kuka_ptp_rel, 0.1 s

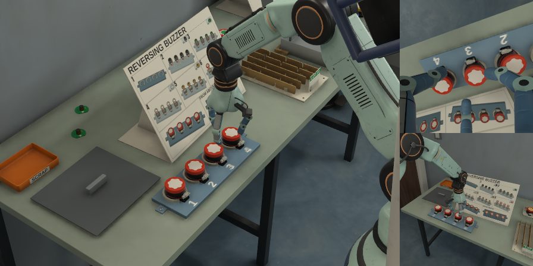R joints 11 34 93 1 47 -54, 514 -104 914, -1 -1 -100, 74 68 -2, 65, tips 0 -42 146, 35 20 146, -35 20 146. Torso joints 277. Base. Camera -231 1038 1996, 46 -63 -62, -81 -59 1

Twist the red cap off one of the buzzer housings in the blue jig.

PTP_REL {A1 -0.68, A2 0.76, A3 -0.88, A4 -0.49, A5 -0.25, A6 1.28}
GRIP(69.7)
